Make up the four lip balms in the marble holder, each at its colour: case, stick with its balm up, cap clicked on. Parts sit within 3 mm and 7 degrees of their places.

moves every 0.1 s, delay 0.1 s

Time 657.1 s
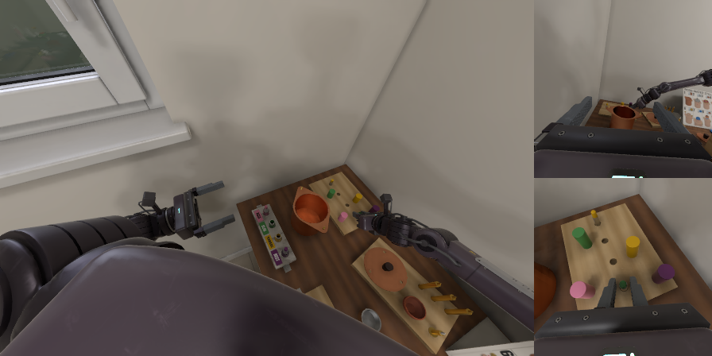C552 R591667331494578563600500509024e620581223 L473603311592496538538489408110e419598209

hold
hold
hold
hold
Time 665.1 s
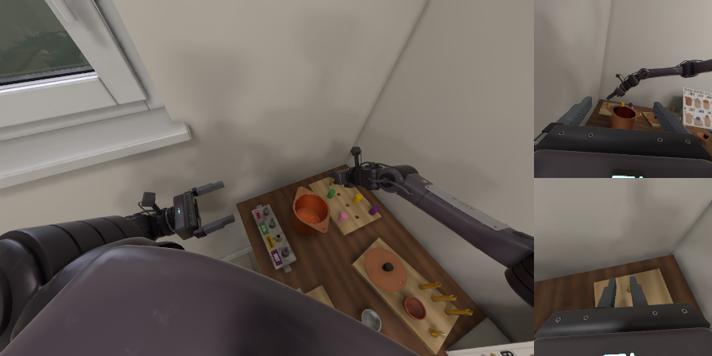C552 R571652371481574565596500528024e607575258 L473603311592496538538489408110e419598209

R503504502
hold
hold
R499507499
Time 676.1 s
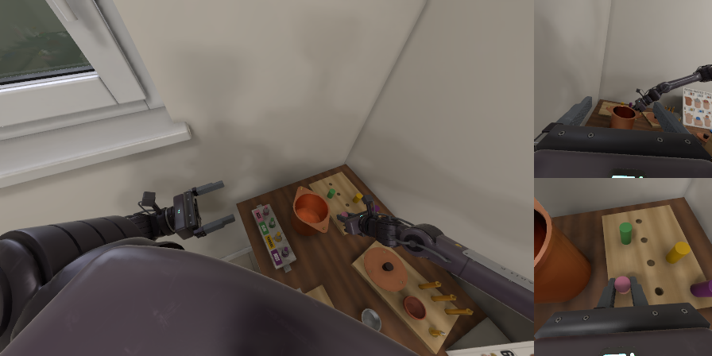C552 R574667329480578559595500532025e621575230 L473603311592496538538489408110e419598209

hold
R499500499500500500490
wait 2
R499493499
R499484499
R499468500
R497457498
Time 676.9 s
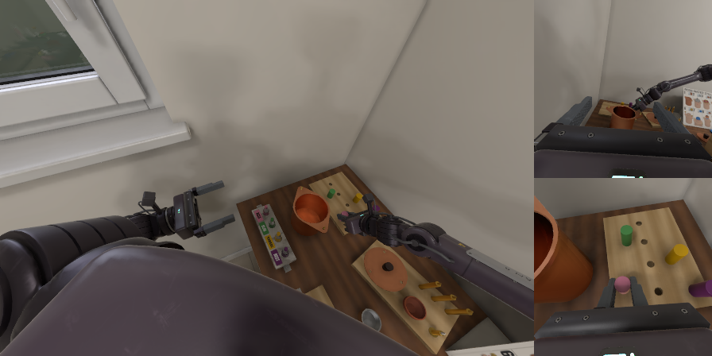C552 R574663329480578559595500532024e622574229 L473603311592496538538489408110e419598209

R490452496500501500500
R481452495500502500500
R473456494500503500500
R466460494500503500500e499488515
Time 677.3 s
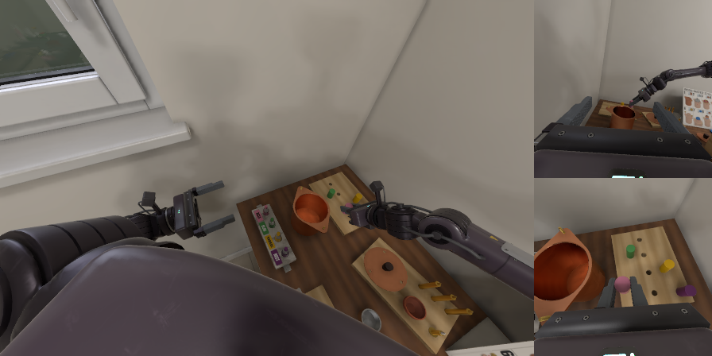C552 R569644328481578560595500531024e624567226 L473603311592496538538489408110e419598209

R459468495500502500500
R454477495499502500500
R450487496499502500500
R448493496500502500500
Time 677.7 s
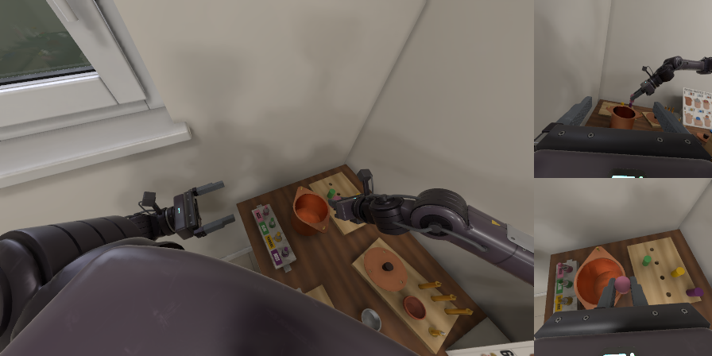C552 R552630325483578560596500527024e622564236 L473603311592496538538489408110e419599209

R447500496
R448506495500501500500
R449513496
R451518497500501500500
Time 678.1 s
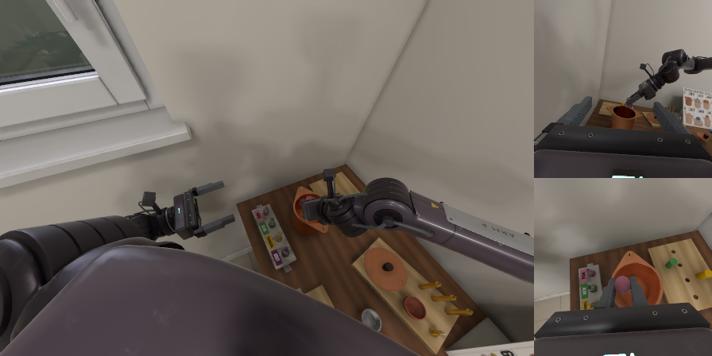C552 R529629324484578560597500525024e612569256 L473603311592496538538489408110e419598209

R455523499500502500500
R459527501500502500500
R465526502501502500500
R473522502
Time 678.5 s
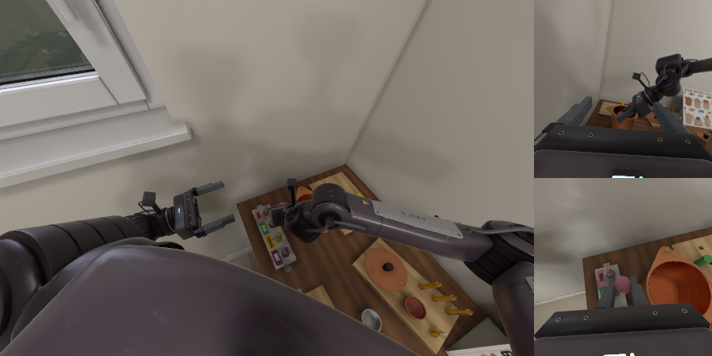C552 R509640324486578560597500522024e595577269 L473603311592496538538489408110e419598209

R482516501
R490509500
hold
R500500499
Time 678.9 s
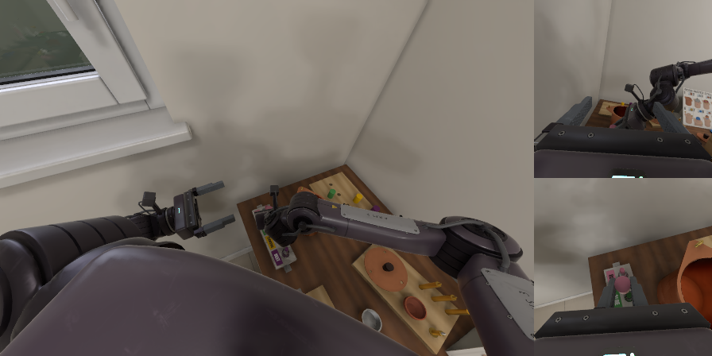C552 R500647325487578561598500521024e587581273 L474603311592496538538489408110e419598209

hold
hold
R499500505
R497501512
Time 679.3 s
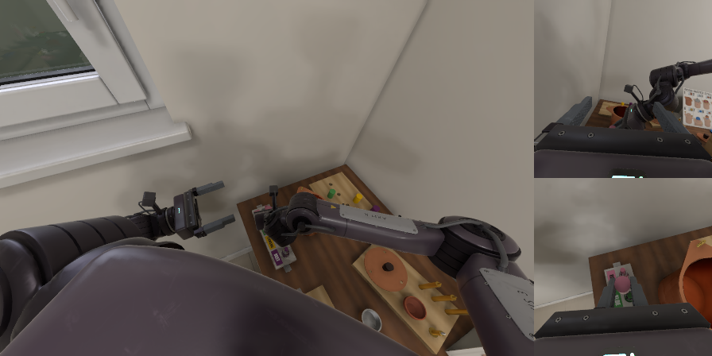C552 R500648325487578561598500521024e587581273 L474603311592496538538489408110e419598209

R496501516
R496501517
R497502514
R498502510
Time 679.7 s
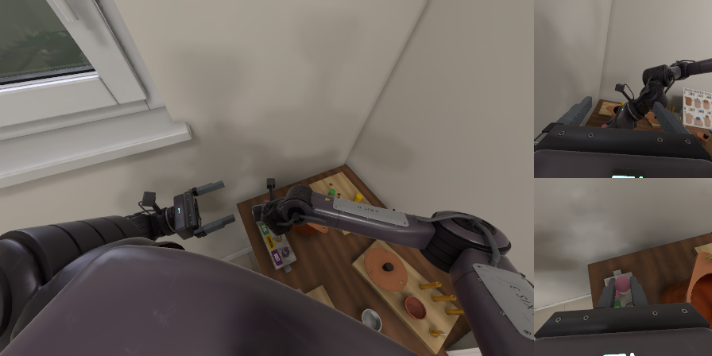C552 R498649333487578561598500521024e584580275 L474603311592496538538488408110e419598209

R500502505
R500502501
R500506499
R500512499
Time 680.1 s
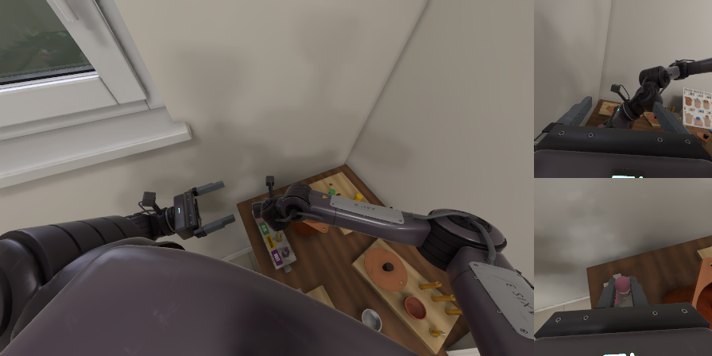C552 R498650335487578561598500521024e582580276 L474603311592496538538489408110e419598209

R501514499
R501514498
R501511499
R500509499
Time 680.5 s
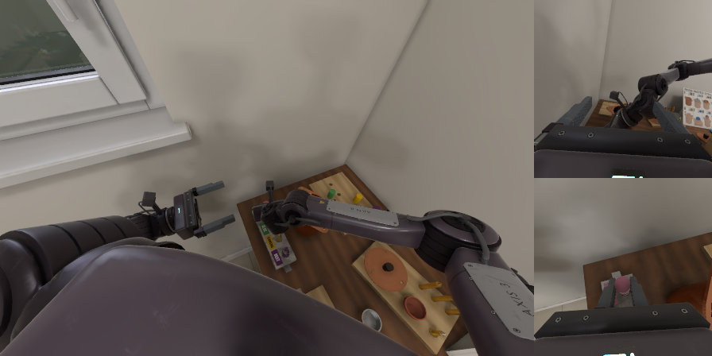C552 R498657335487578561598500521024e582581276 L474603311592496538538488408110e419598209

R500508498
R501507498
R501503499
R501502499
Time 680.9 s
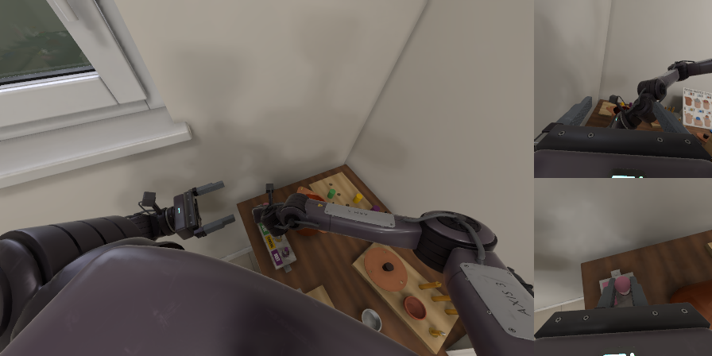C552 R498659335487578561598500521024e581582276 L474603311592496538538489408110e419598209

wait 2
R501505499
R501507499
R501510499
R501512499499500500500
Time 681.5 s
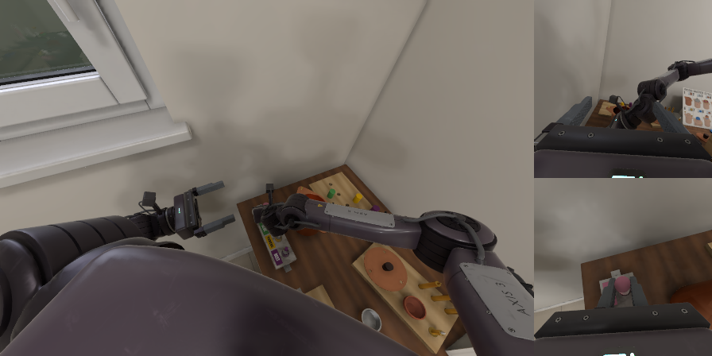C552 R497659336487577562598500521024e581582276 L473603311592496538538489408110e419599210

hold
hold
R500506499
R500502499
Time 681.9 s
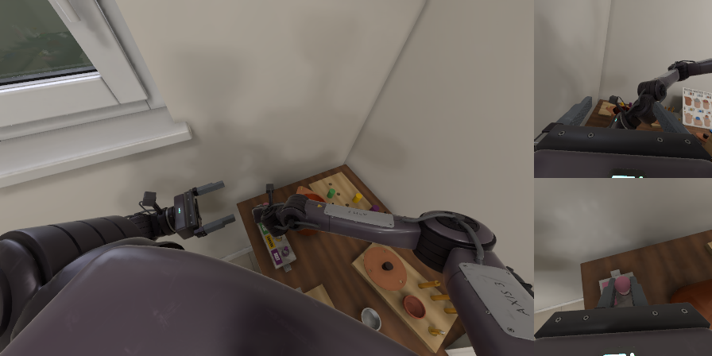C552 R498660336487577562598500521024e581582277 L474603312592496538538489408110e419599210

R500501499
hold
hold
hold
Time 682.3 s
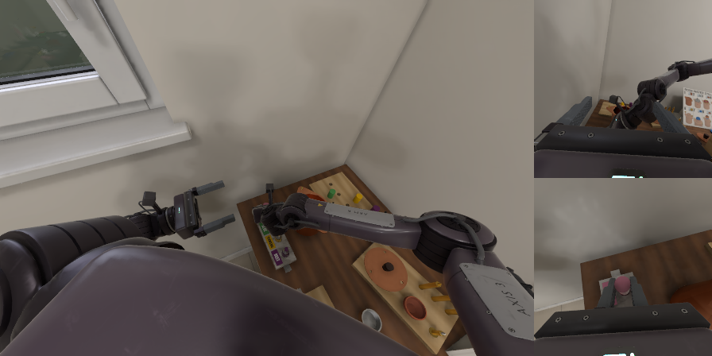C552 R498659335487578561598500521024e581582276 L473603311592496538538489408110e419599209

R500501499500500500511
hold
hold
hold
hold
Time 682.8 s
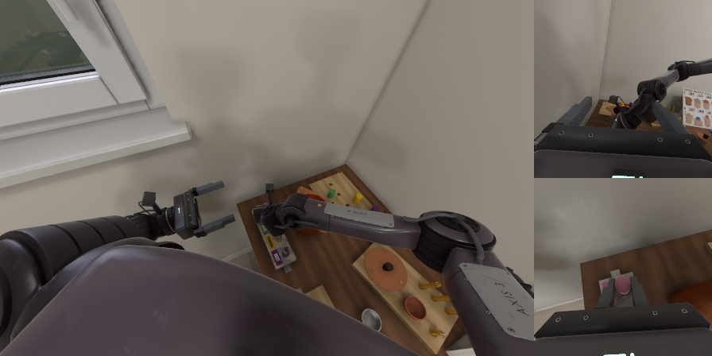C552 R498660335487578561598499521033e581582276 L473603311592496538538489408110e419599209

hold
R501498498
R501491498
R501483499
